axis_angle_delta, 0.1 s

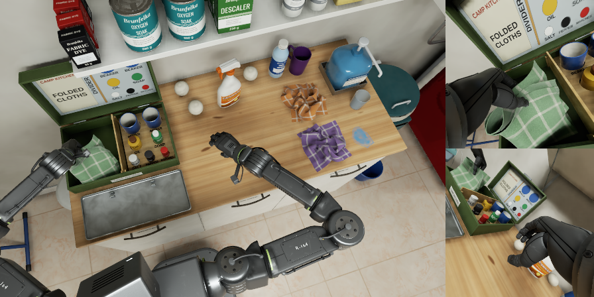R 462 -286 1082, 32 19 -93, 80 47 37, 37, tips 13 15 105, 17 64 105, 3 64 105, -10 65 102, -23 66 92. L 602 172 1042, 0 -21 -98, -97 -23 5, 1, tips 13 -30 106, 18 -44 106, 4 -42 107, -11 -40 103, -23 -40 92. Base. Camera 86 -178 2077, 35 -12 -93, -30 -95 1

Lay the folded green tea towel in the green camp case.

right position: 0.0 0.0 0.0; gripper: 3.8; thumb: 0.0 -0.1 0.0; index: 0.0 0.0 0.0; middle: 0.0 0.0 0.0; ring: 0.0 0.0 0.0; little: 0.0 0.0 0.0
left position: 1.6 0.0 -1.5; rotation: -0.29 0.83 -0.48 2.1; gripper: 0.0; thumb: 0.4 -3.7 -1.8; index: -0.2 1.9 -0.8; middle: 0.0 1.1 -0.6; ring: 0.1 0.2 -0.1; little: 0.0 0.0 0.0
base: 0.0 0.0 0.0
